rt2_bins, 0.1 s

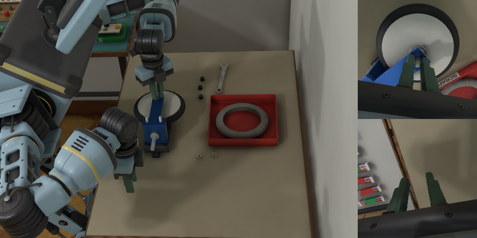R 359 -340 167, 0 0 -100, 1 100 0, 30. L 375 78 125, 0 0 -100, 79 61 0, 12. Base. Camera 678 -1379 1322, -12 74 -66, 99 9 -9

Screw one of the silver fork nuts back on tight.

0 128 128 128 128 128 128 186 128 128 128 128 128 127 255 128 128 128
